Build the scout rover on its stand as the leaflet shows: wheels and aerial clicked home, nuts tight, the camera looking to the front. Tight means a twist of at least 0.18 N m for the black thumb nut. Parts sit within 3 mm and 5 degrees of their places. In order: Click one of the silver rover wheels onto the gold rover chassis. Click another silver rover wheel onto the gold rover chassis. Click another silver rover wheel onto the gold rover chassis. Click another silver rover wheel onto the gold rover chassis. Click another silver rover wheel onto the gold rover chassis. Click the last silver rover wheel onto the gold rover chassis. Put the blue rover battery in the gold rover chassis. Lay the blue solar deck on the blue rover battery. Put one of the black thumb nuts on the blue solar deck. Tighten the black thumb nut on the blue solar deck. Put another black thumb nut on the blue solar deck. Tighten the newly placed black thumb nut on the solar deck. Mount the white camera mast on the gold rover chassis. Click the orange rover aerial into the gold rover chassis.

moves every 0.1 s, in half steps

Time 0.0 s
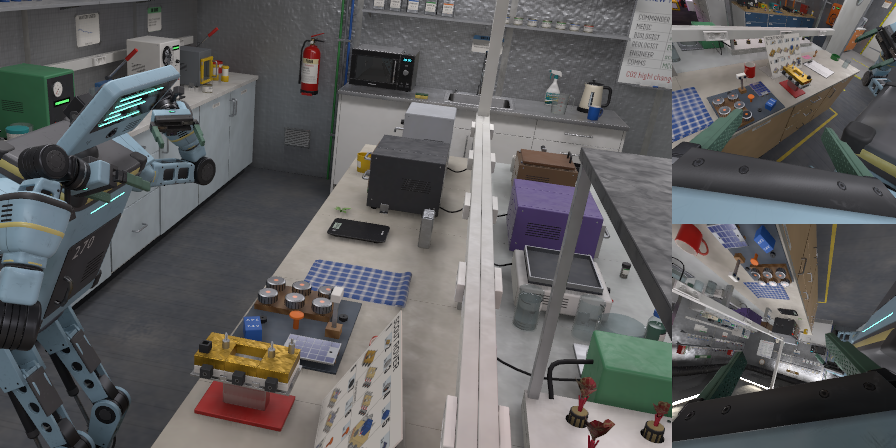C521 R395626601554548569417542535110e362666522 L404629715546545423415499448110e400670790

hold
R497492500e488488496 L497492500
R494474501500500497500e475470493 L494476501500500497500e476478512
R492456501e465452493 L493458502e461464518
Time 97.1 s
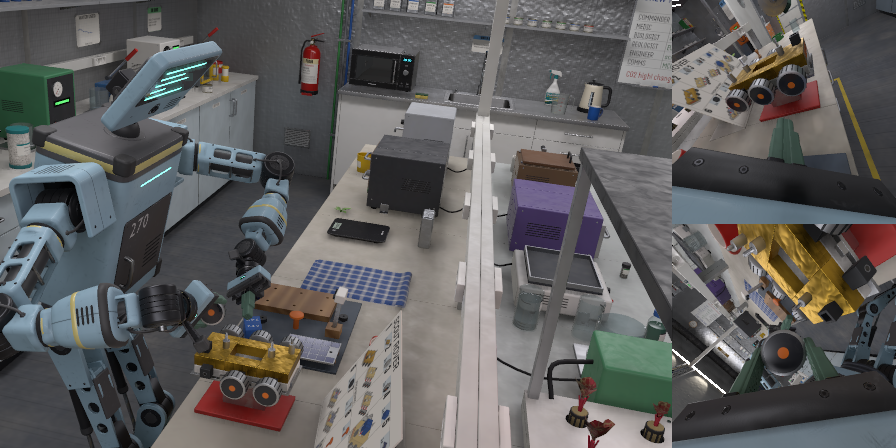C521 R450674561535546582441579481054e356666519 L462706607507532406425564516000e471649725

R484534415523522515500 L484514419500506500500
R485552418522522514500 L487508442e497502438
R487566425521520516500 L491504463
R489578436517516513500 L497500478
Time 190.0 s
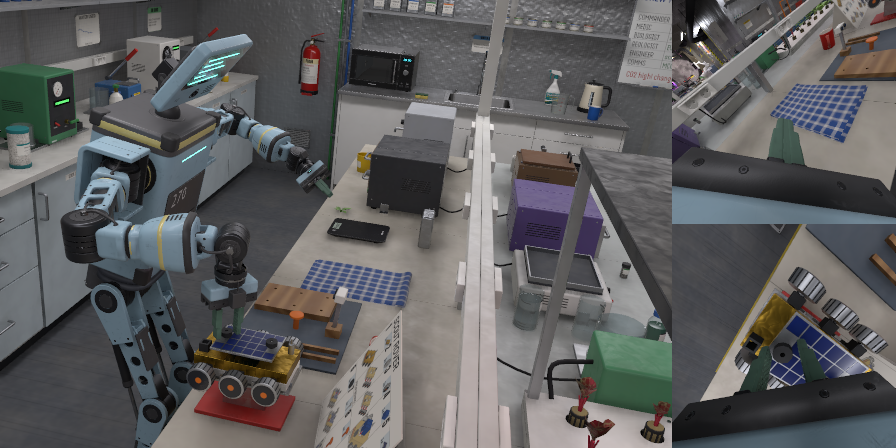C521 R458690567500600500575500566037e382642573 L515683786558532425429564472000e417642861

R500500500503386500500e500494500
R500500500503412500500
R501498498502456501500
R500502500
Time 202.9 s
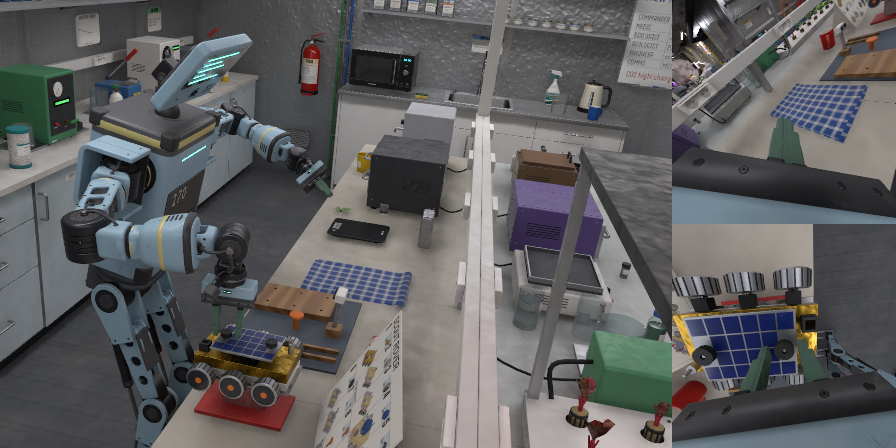C521 R458690567500600500400500500037e382641573 L515683786558532425429564472000e417642861

R500498500502388501500
R500500500502388501500
R500502500503388502500
R500500500503388502500
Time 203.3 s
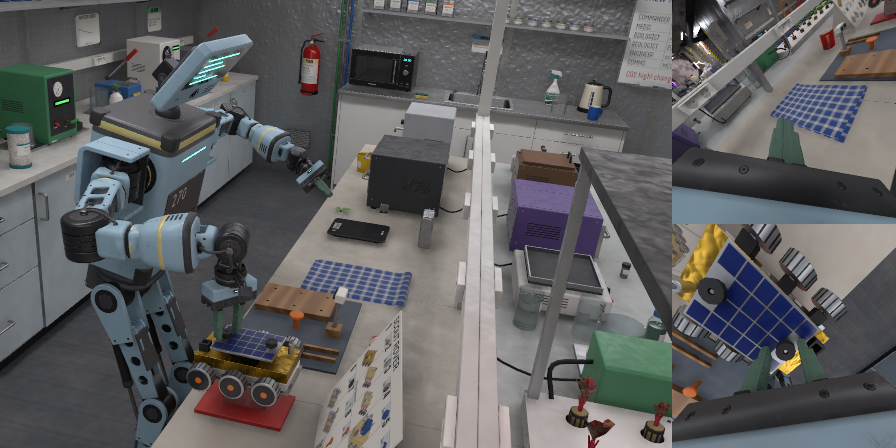C521 R458690567500600500433500426037e382642573 L515683786558532425429564472000e417642861

R500500500504388501500
R500500500503388500500e500494500
R500500500503388500500
R500498500502388501500
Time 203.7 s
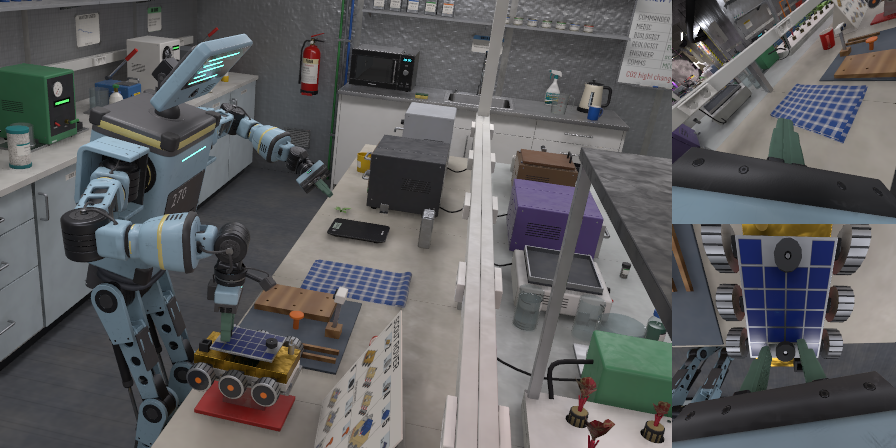C521 R459690567501600500509500400037e381641573 L515683786558532425429564472000e417642861

R500502500502388501500
R500500500502388501500
R500500500502390501500
R500500500504388501500
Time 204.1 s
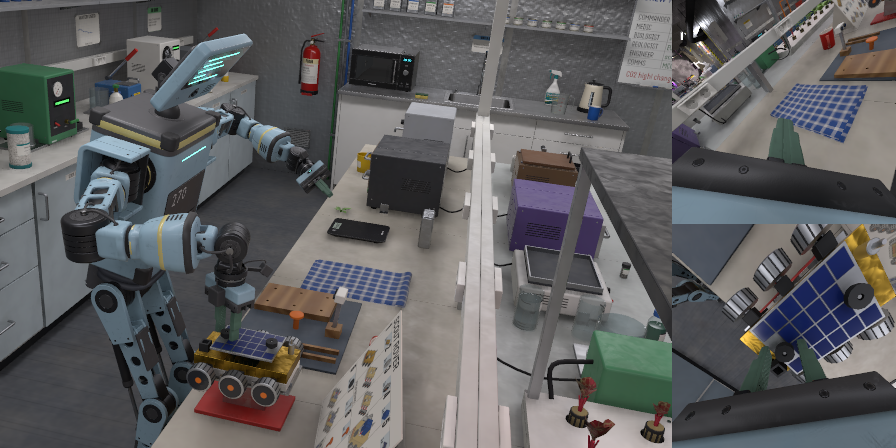C521 R458690567500600500579500439037e382642573 L515683786558532425429564472000e417642861

R500500500504388501500
R500500500502388501500e500494500
R500500500502388501500
R500498500503388500500
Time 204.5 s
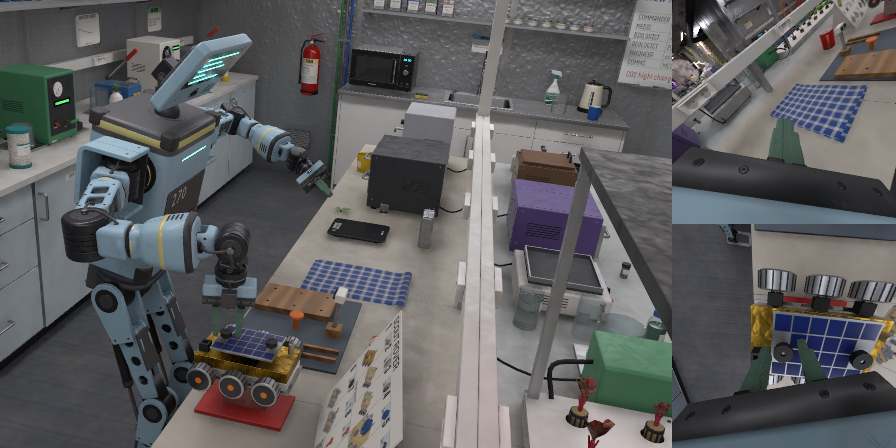C521 R459690567500600500598500518037e382641573 L515683786558532425429564472000e417642861

R500502500503388500500
R500500500503388500500
R500500500502388501500
R500500500502396501500
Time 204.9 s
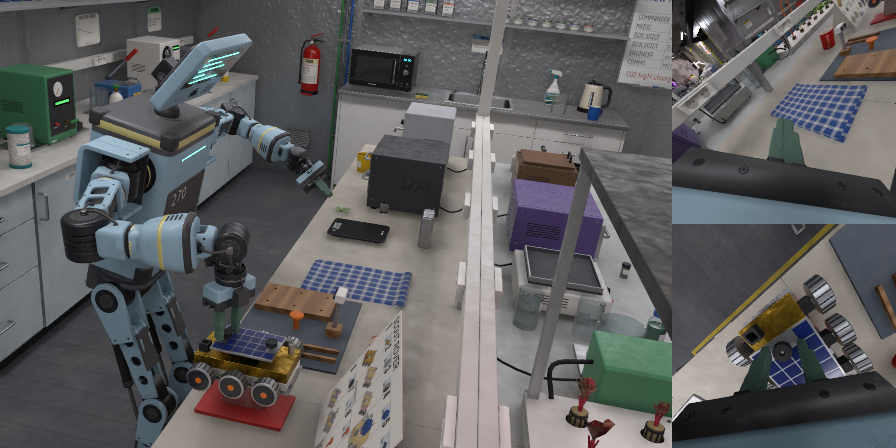C521 R458690567500600500554500584037e382642573 L515683786558532425429564472000e417642861

R500500500502434501500
R500500500502476501500
R500500500500496500500
R500500500500500500482
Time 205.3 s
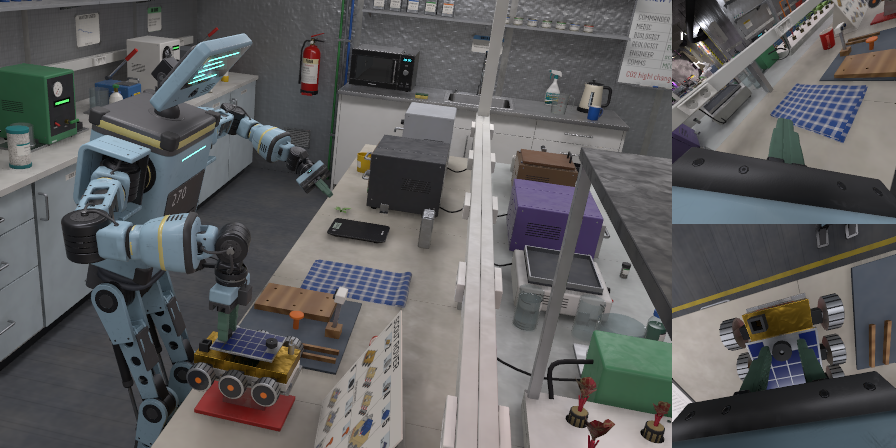C521 R459690567500600500526500596037e382642573 L515683786558532425429564472000e417642861

hold
hold
hold
R502500504500508500500
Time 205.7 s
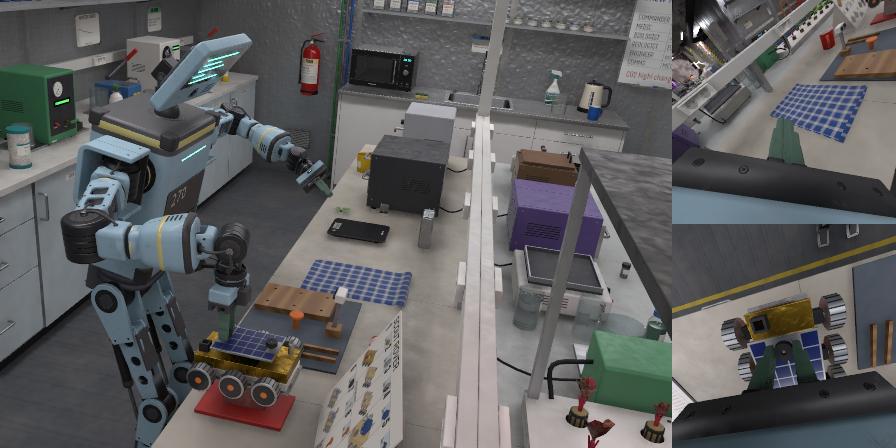C521 R458690566500600500527500596024e382642573 L515683786558532425429564472000e417642861

R502500504498546499494e498492499
R502500504498588499500
R502500504498608499500
R502500504498614499500
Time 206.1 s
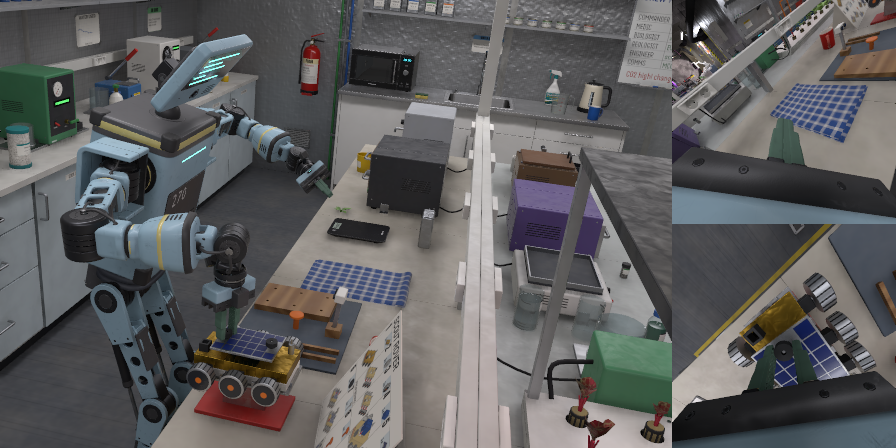C521 R458690566500600500572500570024e381641573 L515683786558532425429564472000e417642861

R502500504497614500500
R502500504497614500500
R502500504497614500500
R502500504498614499500
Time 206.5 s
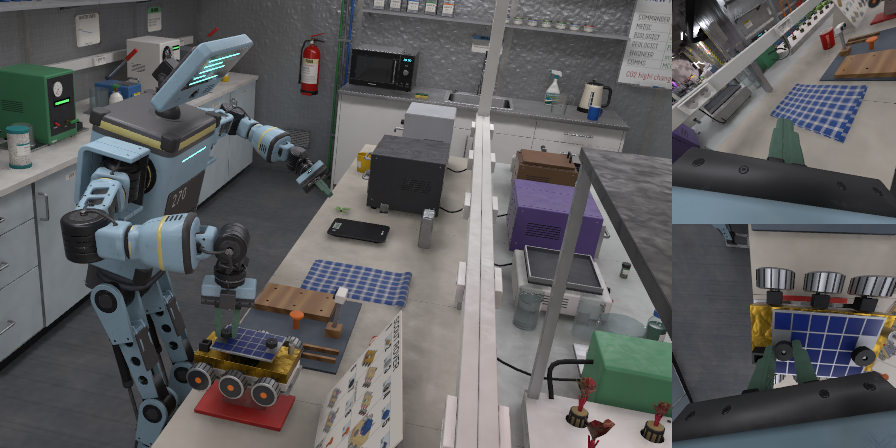C521 R458690566500600500600500494024e382642573 L515683786558532425429564472000e417642861

R502500504497614498500e500494500
R502500504497614498500
R502500504498614499500
R502500504498614499500
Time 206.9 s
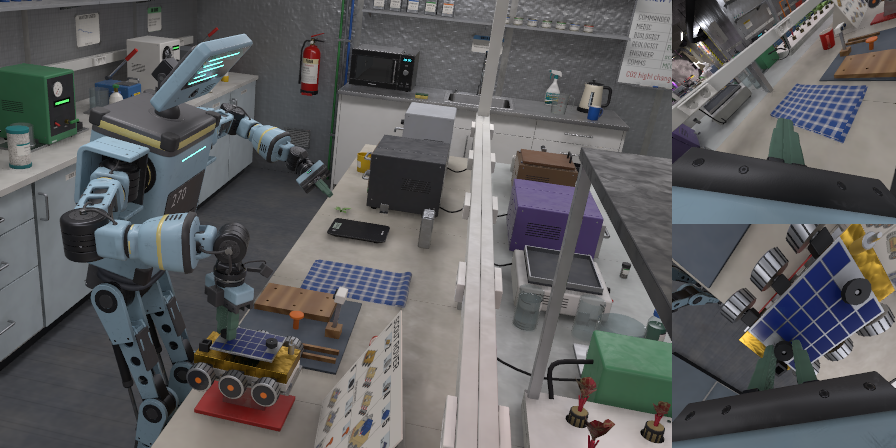C521 R458690566500600500562500422024e381641573 L515683786558532425429564472000e417642861

R502500504497614500500
R502500504497614500500
R502500504498614499500
R502500504497614498500e500494500
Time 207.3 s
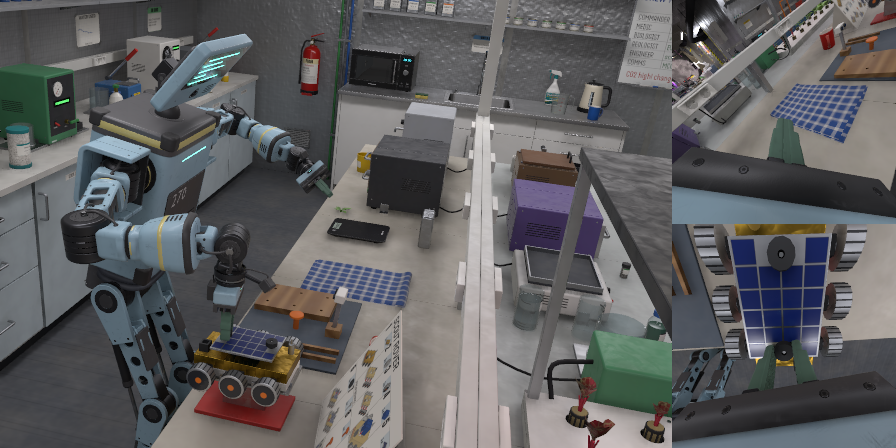C521 R458690566500600500484500401024e382642573 L515683786558532425429564472000e417642861

R502500504497614498500
R502500504496616499500
R502500504497614500500
R502500504497614500500
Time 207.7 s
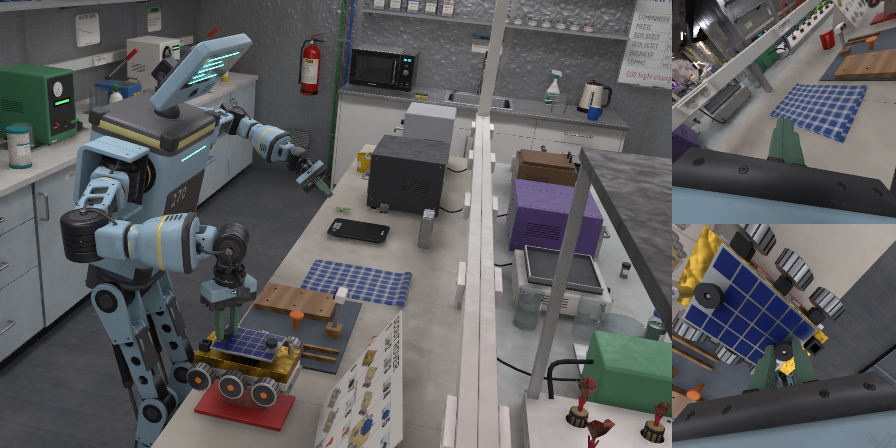C521 R458690566500600500417500444024e381641573 L515683786558532425429564472000e417642861

R502500504497616500500
R502500504497618500500
R503500502497620498500e503496500
R502500501496612499500
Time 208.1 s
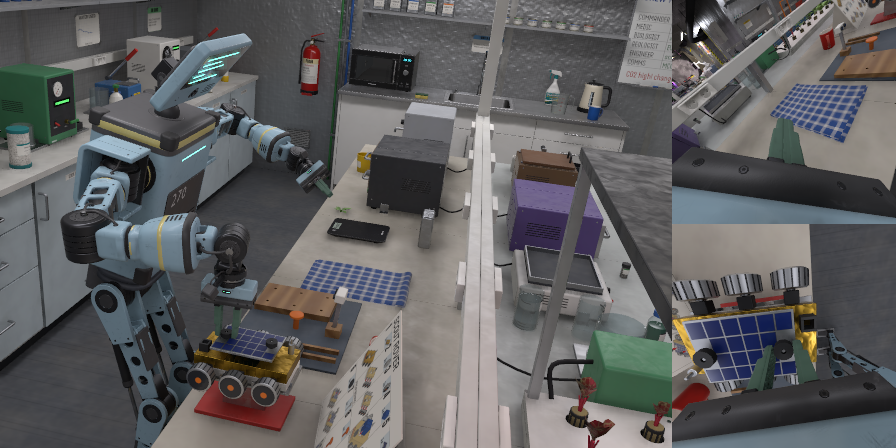C521 R458690567500600500403500525025e381642573 L515683786558532425429564472000e417642861

R502500501498570499500
R500500500500526500500
hold
hold
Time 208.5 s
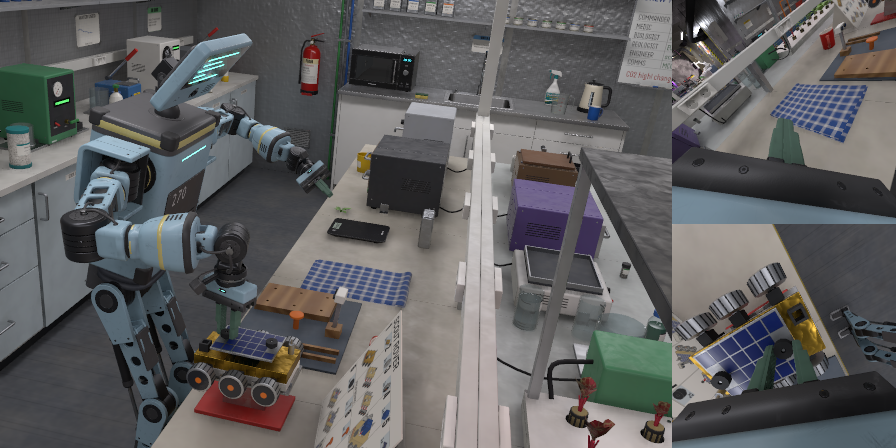C521 R459690567501600500415501552024e381641573 L515683786558532425429564472000e417642861

hold
R500500500499546502500
R498500499497590500500
R498500499497608500500
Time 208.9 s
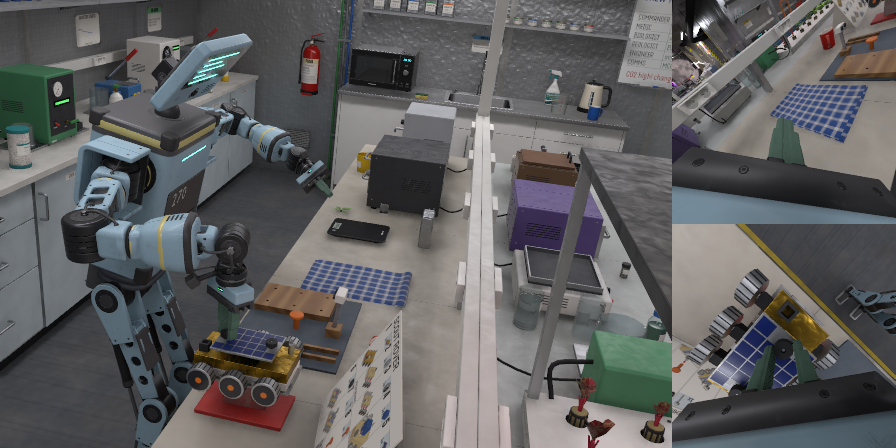C521 R459690566501600500442501582025e382642573 L515683786558532425429564472000e417642861

R497500500498602499500
R499500502500564500500
R499500502500526500500
hold
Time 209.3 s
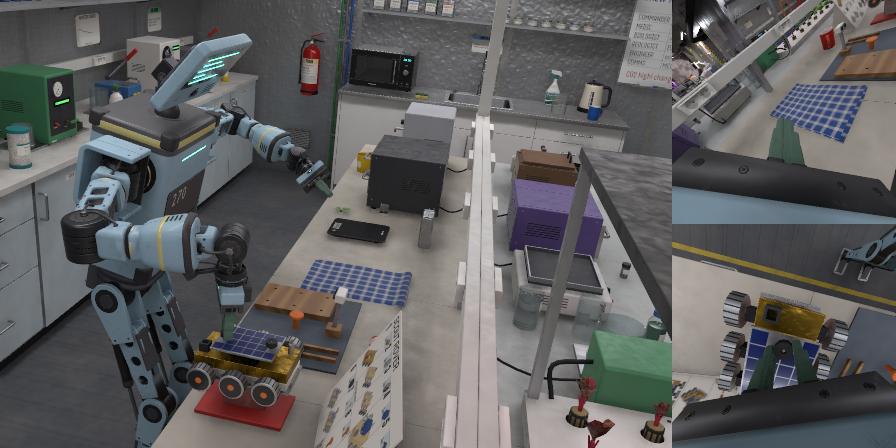C521 R459690566501600500477500597024e382642573 L515683786558532425429564472000e417642861

hold
hold
R500500503500502500514
hold
hold
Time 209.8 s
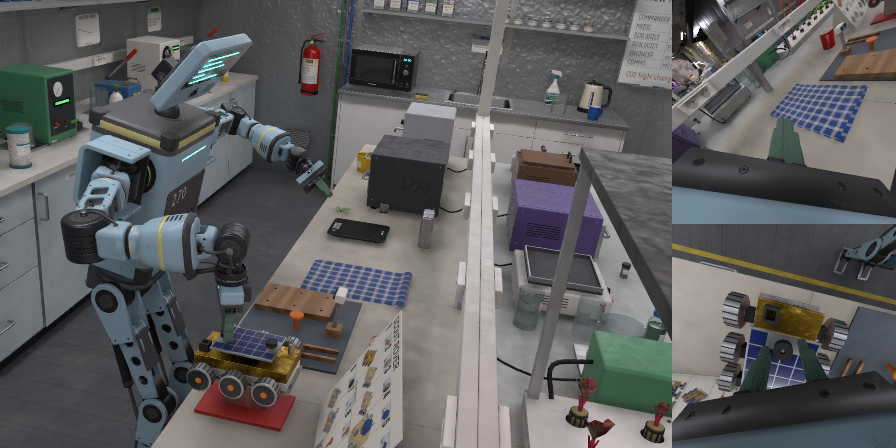C521 R459690567501600500478500597038e382642573 L515683786558532425429564472000e417642861

hold
R500500500502474501500
R500500500502430501500e503492500
R500500500502400501500
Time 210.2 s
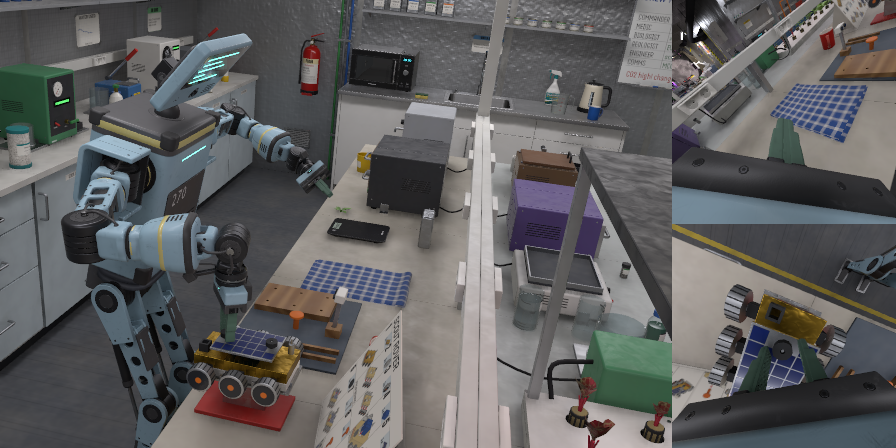C521 R459690567500600500456500590038e382641573 L515683786558532425429564472000e417642861

R500498500503390500500
R497500500504386501500
R498500499503386502500
R500490500502412501500
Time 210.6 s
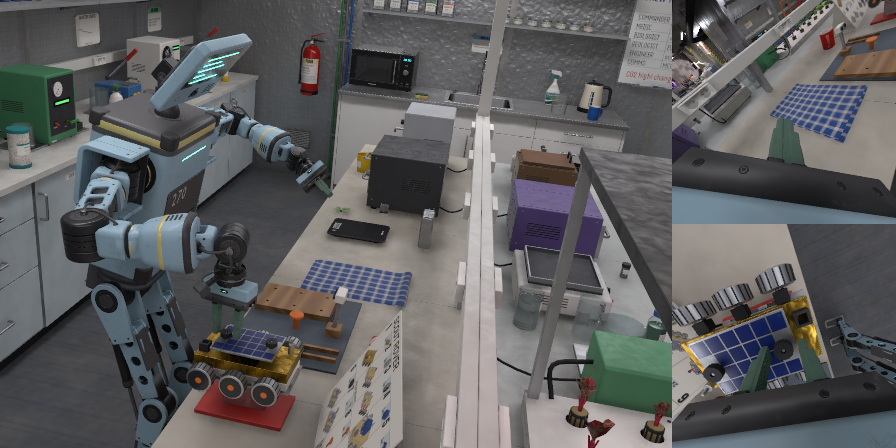C521 R458690566500600500404500528038e382642573 L515683786558532425429564472000e417642861

R502474501500458500500
R511462511498484499503
R527460528498484499500
R542472547497474498506
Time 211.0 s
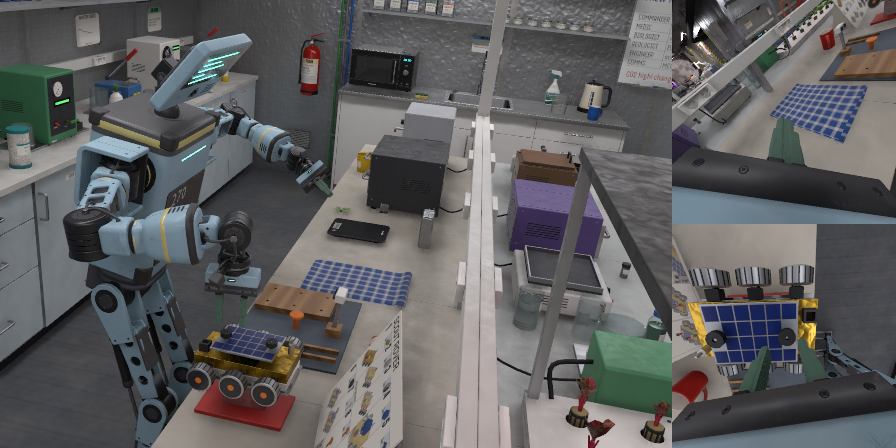C521 R461683569501600499400501504038e384641574 L515683786558532425429564472000e417642861

R553488559495468496500e541494506
R557502564494466495509
R557506564494466495500
R557506564494464495504
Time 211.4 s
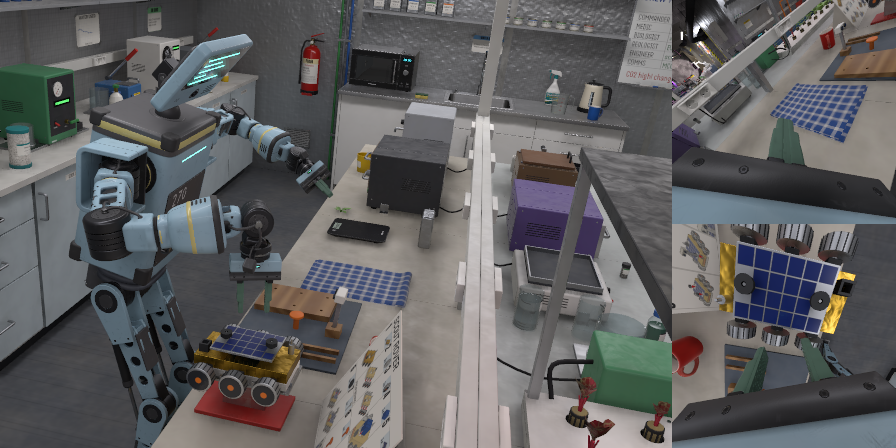C521 R472682583505600495402504479047e394640575 L515683786558532425429564472000e417642861

R559508565495464496500
R557508567496464495503
R559506565495464494500
R557506564494464495503e555498524
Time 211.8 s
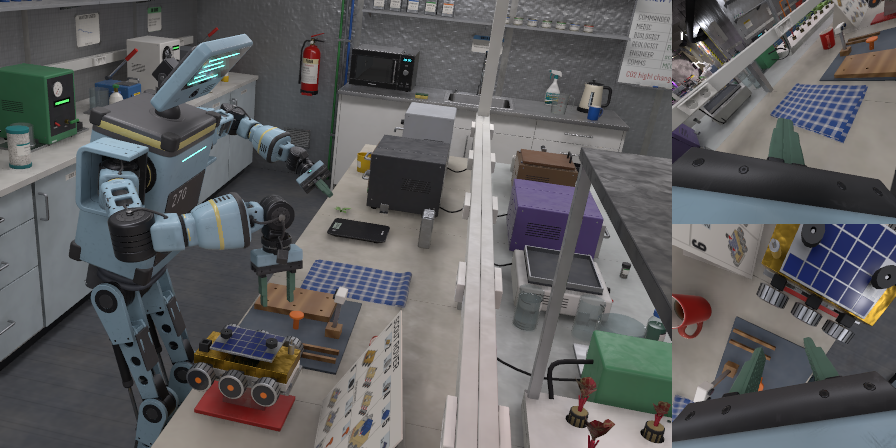C521 R485683597510599493412506453054e406642579 L515683786558532425429564472000e417642861

R557506567494466495500e556496525
R557504567495466496504
R557508567495464496500
R559502565495464494503
